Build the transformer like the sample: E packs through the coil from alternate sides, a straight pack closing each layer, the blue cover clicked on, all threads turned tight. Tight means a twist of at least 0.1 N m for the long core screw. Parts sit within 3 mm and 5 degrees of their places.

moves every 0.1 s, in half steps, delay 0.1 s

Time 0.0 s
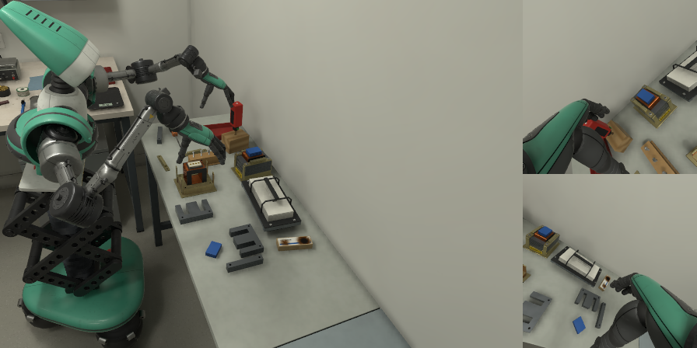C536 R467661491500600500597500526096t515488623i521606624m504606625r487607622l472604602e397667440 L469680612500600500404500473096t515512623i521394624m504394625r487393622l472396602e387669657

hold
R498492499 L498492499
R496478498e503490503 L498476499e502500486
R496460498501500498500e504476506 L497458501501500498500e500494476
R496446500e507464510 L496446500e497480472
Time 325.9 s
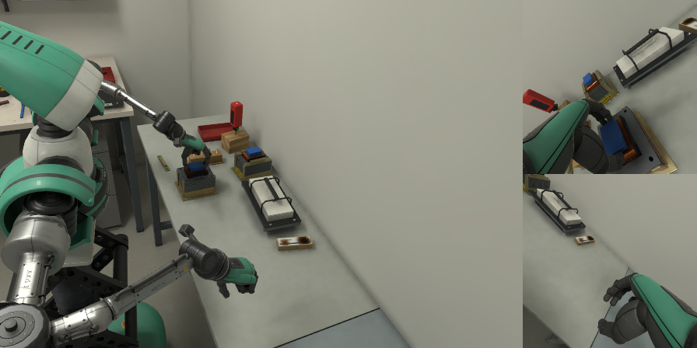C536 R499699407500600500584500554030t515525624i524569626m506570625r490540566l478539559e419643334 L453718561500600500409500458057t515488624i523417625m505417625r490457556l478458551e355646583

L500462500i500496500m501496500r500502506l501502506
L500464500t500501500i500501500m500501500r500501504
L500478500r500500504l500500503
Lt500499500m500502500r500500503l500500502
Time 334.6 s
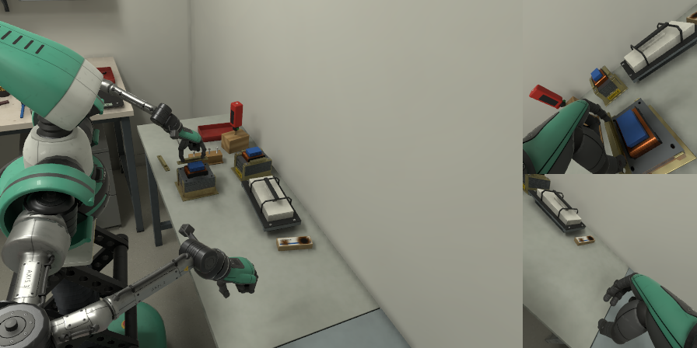C536 R499699407500600500584500554030t515525624i524569626m506570625r490540566l478539559e419643334 L449716570500600500409500458042t515491624i515413625m506455563r490457556l478458551e348643581

L499506506
L497516512
L496522509
L498524504
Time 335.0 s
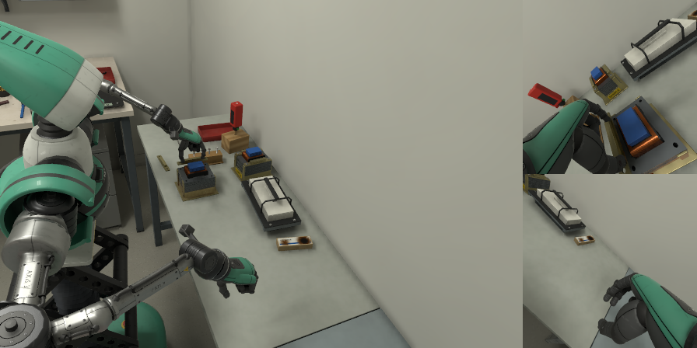C536 R499699407500600500584500554030t515525624i524569626m506570625r490540566l478539559e419643334 L449719572500600500409500458042t515491624i515413625m506455563r490457556l478458551e348644581

L502518496
L504512491
L504508491
L503508493
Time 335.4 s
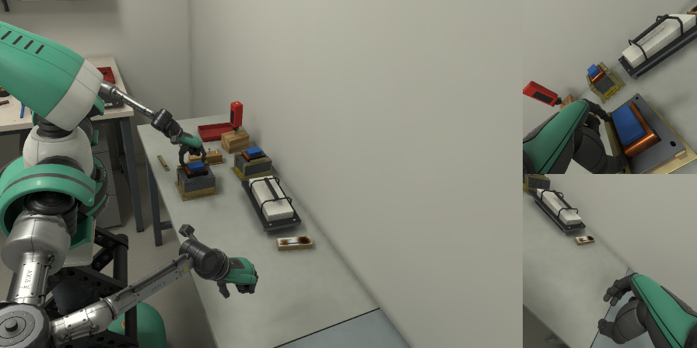C536 R499699407500600500584500554030t515525624i524569626m506570625r490540566l478539559e419643334 L449723570500600500409500458042t515491624i515413625m506455563r490457556l478458551e350644582

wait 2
L501502498t501487499i501513500
Lt500495500i500505500
Lt501500500i500499500
Lt500501500i500499500
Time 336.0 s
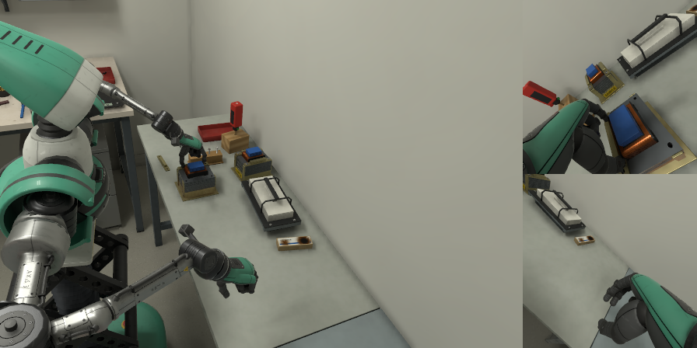C536 R499699407500600500584500554030t515525624i524569626m506570625r490540566l478539559e419643334 L450723570500600500409500458045t514493624i515411625m506455563r490457556l478458551e351645582

Lt501502500i501498500
Lt501502500
L498500499t501504500i500496500
Lt501504500i500496500
Lt501504500i500496500
Lt501503500i500499500
Li500501500
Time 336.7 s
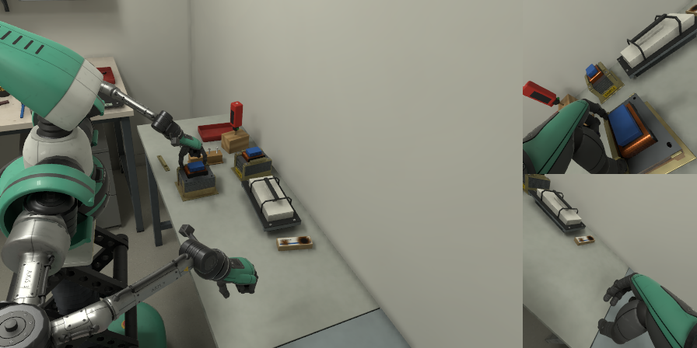C536 R499699407500600500584500554030t515525624i524569626m506570625r490540566l478539559e419643334 L450723570500600500409500458052t515498624i515407625m506455563r490457556l478458551e350645582

Lt500501500
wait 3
L500488500t499499500
L500474500
L500476500i500501500m500501504r500501504l501502502
L500488500t501500500m500502507r500501503l500501503
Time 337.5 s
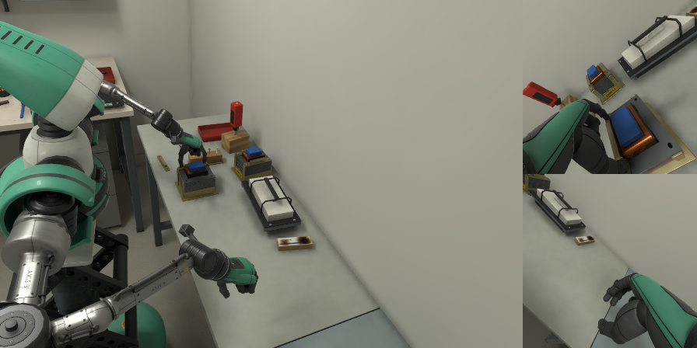C536 R499699407500600500584500554030t515525624i524569626m506570625r490540566l478539559e419643334 L450720570500600500409500458051t514498624i515408625m506455564r490458556l478459552e349644582

Lm500502507r500502506l501502505
Lm500500506r500501504l500501504
Lm500499504
L498508504500502500500m500499503r500500502l500500502
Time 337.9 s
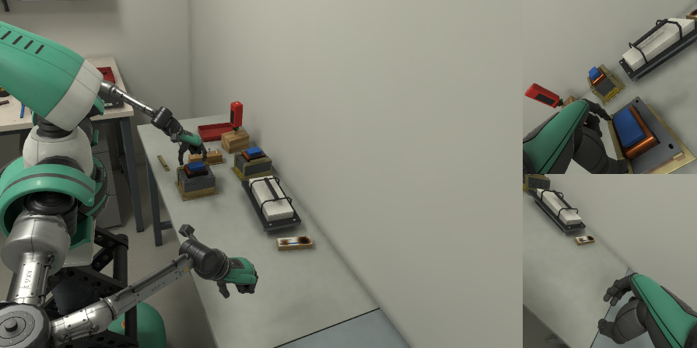C536 R499699407500600500584500554030t515525624i524569626m506570625r490540566l478539559e419643334 L450720570500600500409500458050t515498624i515408625m506457572r490459562l478460556e349644582

L497518505500504500500r500500502
L497524505r500500502l501500502
L499522502r500500502
L500514500
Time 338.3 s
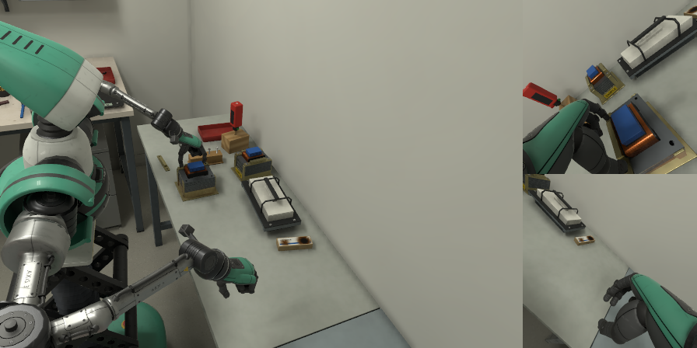C536 R499699407500600500584500554030t515525624i524569626m506570625r490540566l478539559e419643334 L449723571499600500409500460050t515498624i515408625m506456574r490459564l479461559e350644582

Lr500501501l500500501
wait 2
Lt500494500i500506500
Lt500488500i500511500
Lt501494501i501506501
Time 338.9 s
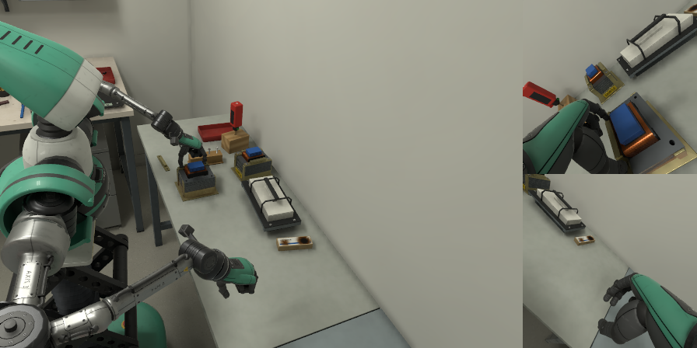C536 R499699407500600500584500554030t515525624i524569626m506570625r490540566l478539559e419643334 L449724571500600500408500460050t514498624i514410625m506456574r490460566l479461560e350644582

Lt501488501i501511501m500500498r500499498l500500498
L498508499t501484500i501515500m500500497r500500497l501500497
Li501516499m500500497r500500497
Lm500500497r500500497l501499497
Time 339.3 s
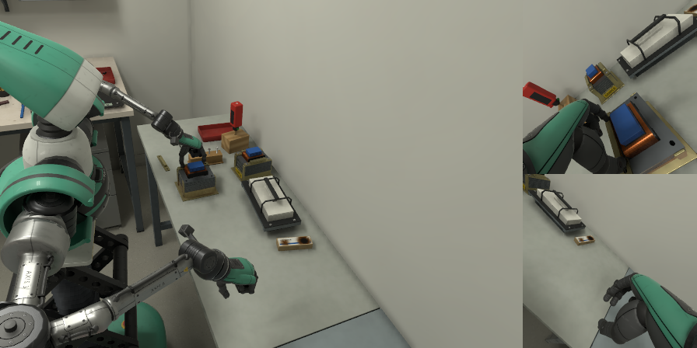C536 R499699407500600500584500554030t515525624i524569626m506570625r490540566l478539559e419643334 L450723571500600500408500460042t514492625i514414625m506456572r490460563l479461557e350644582

Li502515499m500500497r500500497
Lm500500497r500500497l500500498
Lm500500497r500500497l500500498
hold
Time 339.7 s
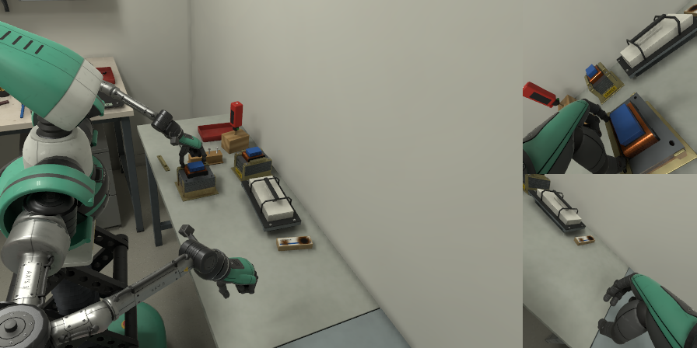C536 R499699407500600500584500554030t515525624i524569626m506570625r490540566l478539559e419643334 L450723571500600500409500460042t515492625i515414625m506456568r490460560l479460555e350644582

L498508499t501486499m500500497r500499498l500499498
L498504499
L499502497500498500500m500500497r500499498l500499498
L499506497500496500500
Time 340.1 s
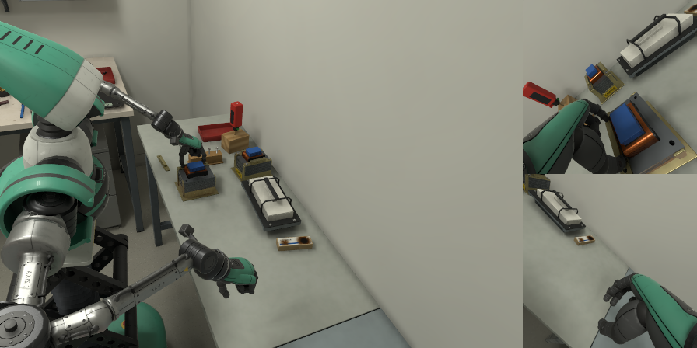C536 R499699407500600500584500554030t515525624i524569626m506570625r490540566l478539559e419643334 L449723571500600500409500459042t515492625i515414625m506456564r490459557l478459552e350644582

L499508497498496499500
Lt502486499m500499499r499498499
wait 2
L500500500
hold
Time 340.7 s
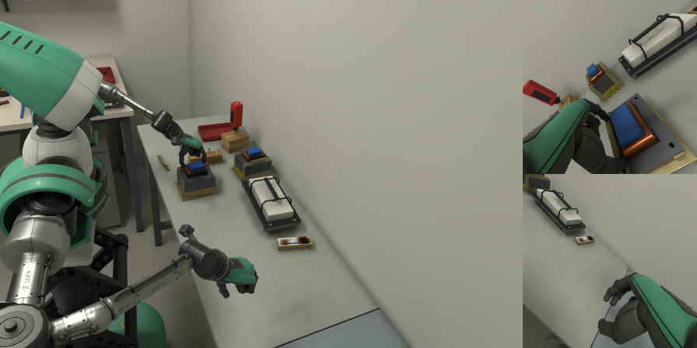C536 R499699407500600500584500554030t515525624i524569626m506570625r490540566l478539559e419643334 L449723571500600500409500458042t514492624i515414625m506455563r490457556l478458551e350644582

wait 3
Lt501493500i500507500
Lt500501500i500501500
Li500499500
Lt500501500i500498500
Lt500502500i500498500
Lt500503500i500497500
Lt500504500i500496500
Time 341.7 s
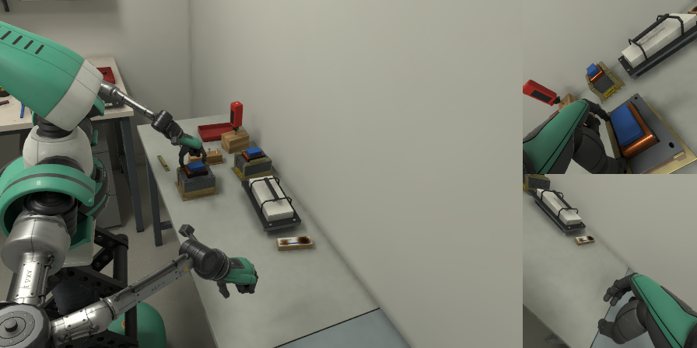C536 R499699407500600500584500554030t515525624i524569626m506570625r490540566l478539559e419643334 L450723570500600500410500457047t515495624i515411625m506455562r490457556l478458551e350644582

Li500496500
Li500497500
Li500499500
Li500501500
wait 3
L500494500
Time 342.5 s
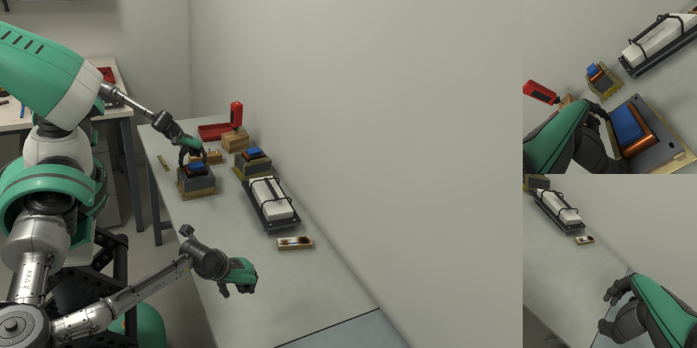C536 R499699407500600500584500554030t515525624i524569626m506570625r490540566l478539559e419643334 L450723571500600500410500457051t515498624i515408625m506455562r490457556l478458551e350644582

L498482499
L497480497m500501504r500501502l500501502
L499488497m500502507r500502506l500501503
Lm500502507r500501505l501503504
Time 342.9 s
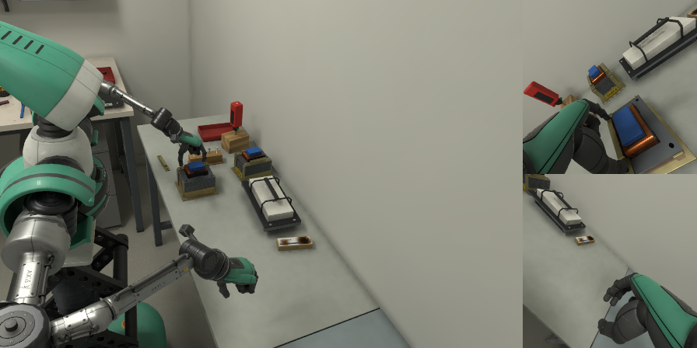C536 R499699407500600500584500554030t515525624i524569626m506570625r490540566l478539559e419643334 L449720570500600500409500457051t515498624i515408625m506456566r490459558l478459553e349644582

Lm500500506r500501503l501501505
Lm500499505r500500502
Lr500500502l500500503
L498496499r500500502
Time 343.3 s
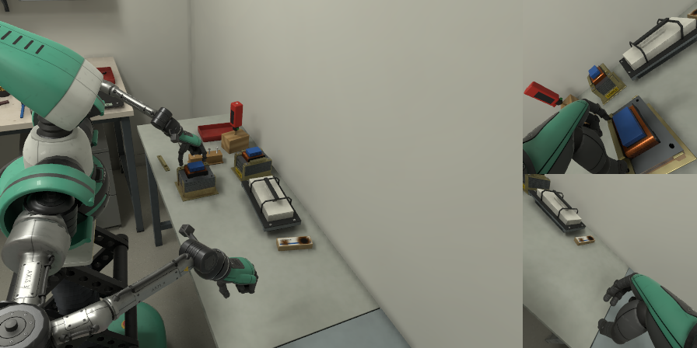C536 R499699407500600500584500554030t515525624i524569626m506570625r490540566l478539559e419643334 L449720570500600500410500457051t515498624i515408625m506456573r490459563l478461558e349644582

L498480499r500500502l500500502
L497464503502502501500r500500502
L487454514502518501500r500500502
L474454523500536500500
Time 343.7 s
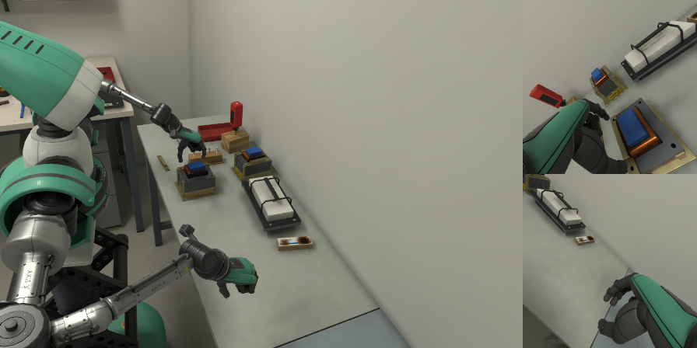C536 R499699407500600500584500554030t515525624i524569626m506570625r490540566l478539559e419643334 L448714571499600500407500462051t515498624i515408625m506456574r490459565l478461560e345642581

L465476532500548500500r500501501
L461502537499556502500
L461516542499558502500e474492486
L463522542498558499500e480504491
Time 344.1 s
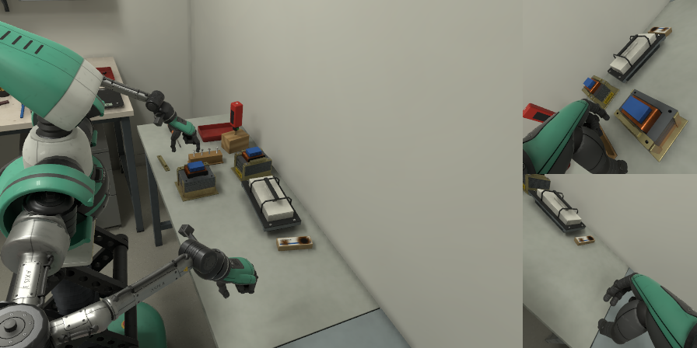C536 R499699407500600500584500554030t515525624i524569626m506570625r490540566l478539559e419643334 L439713580499600500400499504051t515498624i515408625m506456574r490460566l478461560e336638576

L461526542498560499500
L457528542500564500500
L455528541500568500500
L457528542499568497500
